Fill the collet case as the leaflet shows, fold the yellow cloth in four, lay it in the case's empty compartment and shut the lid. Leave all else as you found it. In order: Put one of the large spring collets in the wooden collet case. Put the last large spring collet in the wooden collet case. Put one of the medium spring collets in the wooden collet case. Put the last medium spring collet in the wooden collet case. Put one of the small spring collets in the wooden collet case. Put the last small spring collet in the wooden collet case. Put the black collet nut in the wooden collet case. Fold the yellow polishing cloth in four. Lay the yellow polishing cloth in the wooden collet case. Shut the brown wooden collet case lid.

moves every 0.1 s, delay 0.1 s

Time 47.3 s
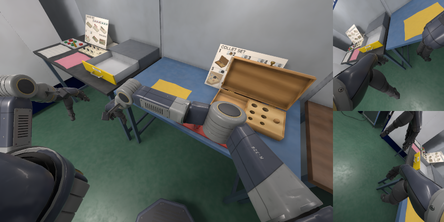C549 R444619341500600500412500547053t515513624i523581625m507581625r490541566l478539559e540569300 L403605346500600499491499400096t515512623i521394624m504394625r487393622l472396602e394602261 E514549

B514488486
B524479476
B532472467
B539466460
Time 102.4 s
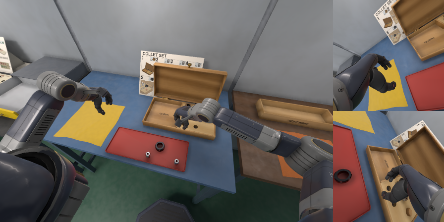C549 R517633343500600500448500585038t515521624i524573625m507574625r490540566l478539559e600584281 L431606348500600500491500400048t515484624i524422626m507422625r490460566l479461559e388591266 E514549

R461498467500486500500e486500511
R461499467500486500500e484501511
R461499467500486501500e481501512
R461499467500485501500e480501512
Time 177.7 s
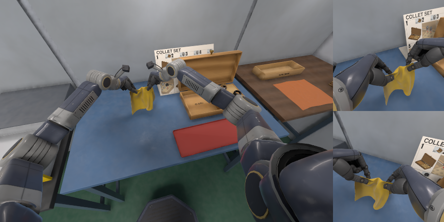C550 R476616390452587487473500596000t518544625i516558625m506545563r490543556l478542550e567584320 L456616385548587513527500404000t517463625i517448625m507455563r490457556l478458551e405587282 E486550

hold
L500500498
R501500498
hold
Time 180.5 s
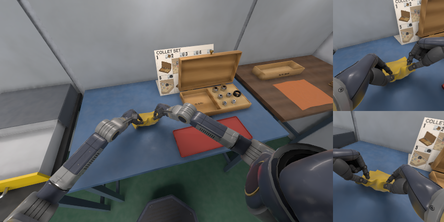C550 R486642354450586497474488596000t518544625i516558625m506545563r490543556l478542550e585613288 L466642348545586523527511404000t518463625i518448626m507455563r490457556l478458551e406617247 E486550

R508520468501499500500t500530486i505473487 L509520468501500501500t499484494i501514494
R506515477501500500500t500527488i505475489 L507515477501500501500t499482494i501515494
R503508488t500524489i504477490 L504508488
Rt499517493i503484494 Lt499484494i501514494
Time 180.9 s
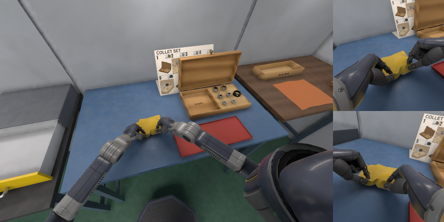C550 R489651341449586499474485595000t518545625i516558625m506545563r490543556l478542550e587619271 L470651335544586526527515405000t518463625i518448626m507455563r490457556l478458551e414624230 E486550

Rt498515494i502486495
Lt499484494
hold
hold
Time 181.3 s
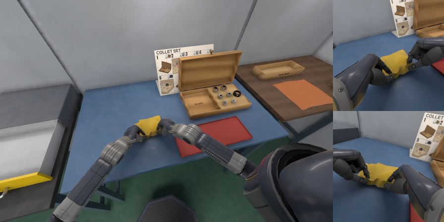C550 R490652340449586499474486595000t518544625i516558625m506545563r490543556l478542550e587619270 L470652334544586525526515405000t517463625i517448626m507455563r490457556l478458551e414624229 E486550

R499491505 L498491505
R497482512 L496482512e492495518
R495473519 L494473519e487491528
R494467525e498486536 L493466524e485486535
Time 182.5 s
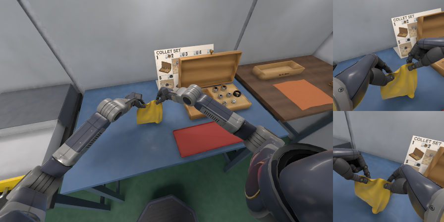C550 R490622372448586503474482595000t518544625i516558625m506545563r490543556l478542550e586601301 L470622366544586527525518405000t518463625i519448626m507455563r490457556l478458551e406605268 E486550

R513481539504501501500e498479517 L512481539503500500500t501472488i503527487e514475533
R512482537504501501500 L511482538503500501500t503469486i506529485
R510484530t499517494i503484495 L509485531503500501500
R507488522502500501500t499515494i503486495 L506489521503500501500
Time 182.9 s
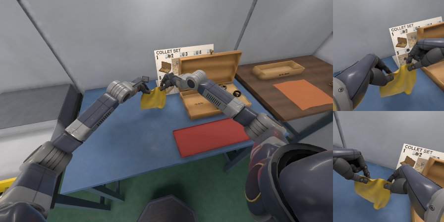C550 R495613389447585507476477594000t518544625i516558625m506545563r490543556l478542550e585592308 L476613384543585531524522405000t516463625i517448626m507455563r490457556l478458551e412595282 E486550

R504493511 L502494510
Rt498516494i502485495 Lt502472488i505526487
Lt501480493i503518493
Lt500484494i502514494
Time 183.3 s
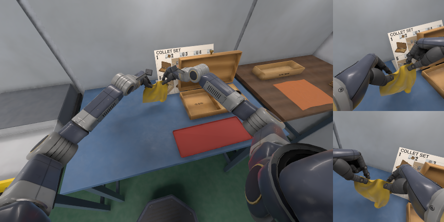C550 R497610396446584508476475594000t518544625i517558626m506545563r490543556l478542550e584590310 L478610390543584533524524406000t516463625i517448626m507455563r490457556l478458551e416591286 E486550

L499500499i502515494
Lt500481494i502515494
Li503515494
R499500498
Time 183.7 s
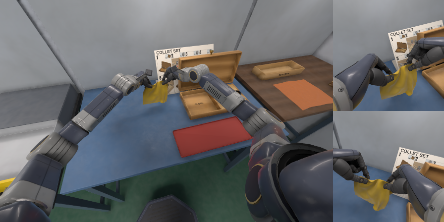C550 R497610396446584508476475594000t518543625i516557626m506545563r490543556l478542550e584590310 L477611391543584533524525406000t516463625i516448626m507455563r490457556l478458551e416591286 E486550

hold
hold
hold
R499499499
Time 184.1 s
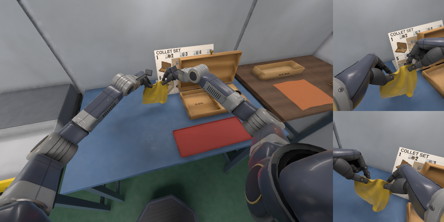C550 R497611395446584508476475594000t518543625i516557626m506545563r490543556l478542550e584590310 L477611391543584533524525406000t516463625i517448626m507455563r490457556l478458551e416592286 E486550

hold
B500498500
B501491500
B503480500
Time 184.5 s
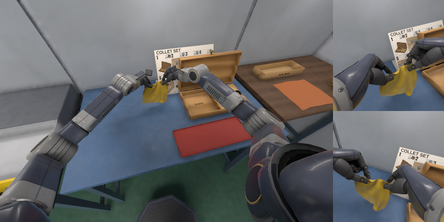C550 R497611396447584508476475594000t518543625i516557626m506545563r490543556l478542550e584590310 L478611391543584533524525406000t516463625i517448626m507455563r490457556l478458551e416592286 E486550

B504470500
B505460500
B506452500
B507446500
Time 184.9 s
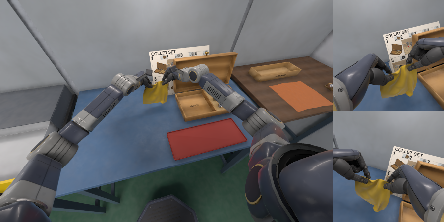C550 R497611396447584508476475594000t518543625i516557626m506545563r490543556l478542550e585590310 L478611391543584533524524406000t516463625i517448626m507455563r490457556l478458551e417591287 E486550

B507443500
B508441500
B508440499
B507442499
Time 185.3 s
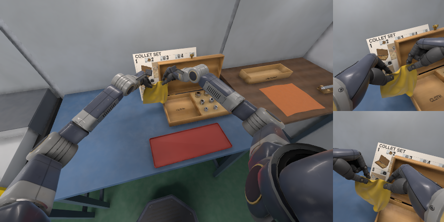C550 R497611396446584508476475594000t518543625i516557626m506545563r490543556l478542550e584590310 L477610391543584533524525406000t516463625i517448626m507455563r490457556l478458551e416592286 E486550

B507446500
B506452500
B505459500
B504468500
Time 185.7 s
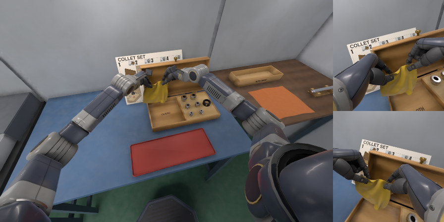C550 R496611395446584508476475594000t518543625i516557626m506545563r490543556l478542550e583590310 L477611390542584533524525406000t516463625i517448626m507455563r490457556l478458551e415592286 E486550

B503479500
B501490500
hold
hold
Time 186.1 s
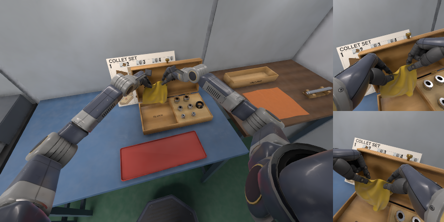C550 R496611395446584508476475594000t518543625i516557626m506545563r490543556l478542550e582590310 L476611390542585533524525406000t516463625i517448626m507455563r490457556l478458551e414592285 E486550

hold
hold
hold
hold
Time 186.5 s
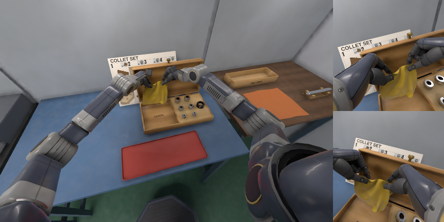C550 R497610396447584508476475594000t518543625i516557626m506545563r490543556l478542550e584590310 L478611391543584533524525406000t516463625i517448626m507455563r490457556l478458551e416592286 E486550

hold
hold
hold
hold
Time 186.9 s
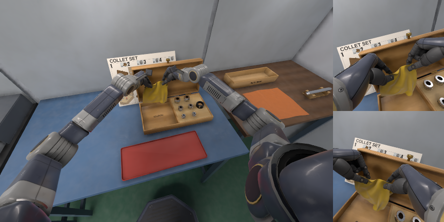C550 R497611396446584508476475594000t518543625i516557626m506545563r490543556l478542550e584590310 L477611391543584533524525406000t516463625i517448626m507455563r490457556l478458551e416591286 E486550

hold
hold
R500499499
hold
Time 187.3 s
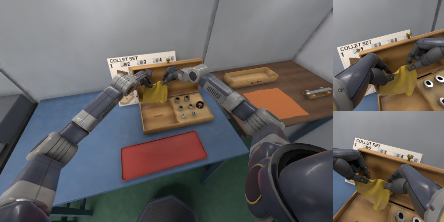C550 R497611396446584508476475594000t518543625i516557626m506545563r490543556l478542550e584590310 L477611391543584533524525406000t516463625i517448626m507455563r490457556l478458551e416591286 E486550

hold
hold
hold
hold
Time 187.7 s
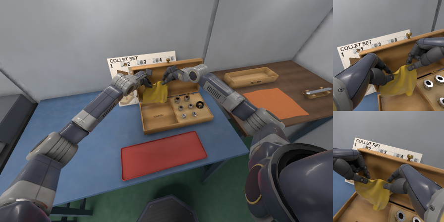C550 R497611396446584508476475594000t518543625i516557626m506545563r490543556l478542550e584590310 L477611391543584533524525406000t516463625i517448626m507455563r490457556l478458551e416592286 E486550

hold
hold
hold
hold
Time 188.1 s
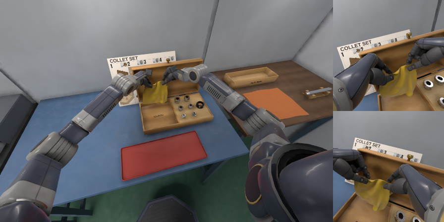C550 R497611396446584508476475594000t518543625i516557626m506545563r490543556l478542550e584590310 L477611391543584533524525406000t516463625i517448626m507455563r490457556l478458551e416592286 E486550

hold
hold
hold
hold
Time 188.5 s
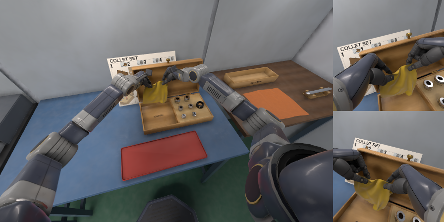C550 R497611396446584508476475594000t518543625i516557626m506545563r490543556l478542550e584590310 L477611391543584533524525406000t516463625i517448626m507455563r490457556l478458551e416592286 E486550

hold
hold
hold
hold
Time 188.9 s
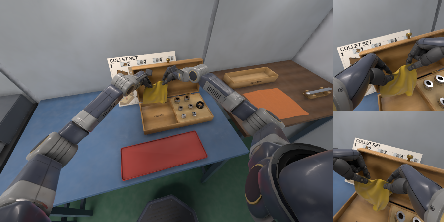C550 R497611396446584508476475594000t518543625i516557626m506545563r490543556l478542550e584590310 L477611391543584533524525406000t516463625i517448626m507455563r490457556l478458551e416592286 E486550

hold
R499509496 L500509497
R499519494 L500519494
R501527490 L500528490
R502532485 L501532485
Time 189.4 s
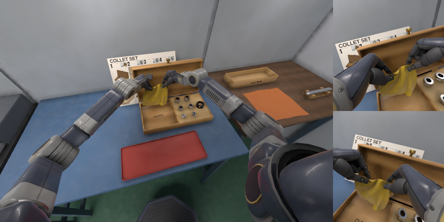C550 R497616394447584508476475594000t518543625i516557626m506545563r490543556l478542550e584593309 L478616389543584533524525406000t516463625i517448626m507455563r490457556l478458551e416594285 E486550

R504532478e505520481 L503532478
R505528473e508519478 L506528473
R507525470e508520475 L507526470e499522478
R507525469e506521472 L507525468e500522476
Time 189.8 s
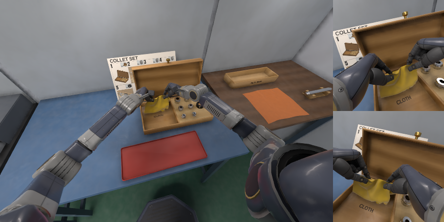C550 R499630385446584509476475594000t518543625i516557626m506545563r490543556l478542550e586602300 L479630380543584533524525406000t516463625i517448626m507455563r490457556l478458551e416604277 E486550

R507525469e505520470 L507525469e502522474
R507524469e504519469 L507525469e505522474
R507524469e502517468 L507524469e506521472
R507524470e501515468 L507523470e507519472
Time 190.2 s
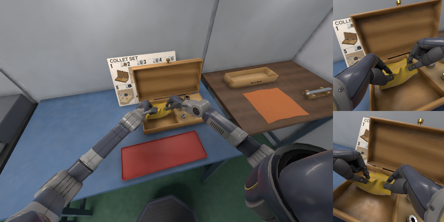C550 R502641371446584509476475594000t518543625i516557626m506545563r490543556l478542550e589611286 L483641366543584533524525406000t516463625i517448626m507455563r490457556l478458551e417615265 E486550

R506519475e501511474 L506519475e507515476
R504514481e501507482 L505514482e506511482
R501508489e501503491 L503508490e503505491
Re500500499
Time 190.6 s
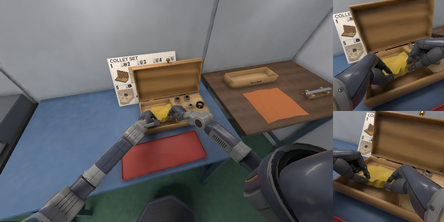C550 R505649362446584509476475594000t518543625i516557626m506545563r490543556l478542550e589617273 L485649357543584533524525406000t516463625i517448626m507455563r490457556l478458551e420622254 E486550

hold
hold
hold
hold
R500498499
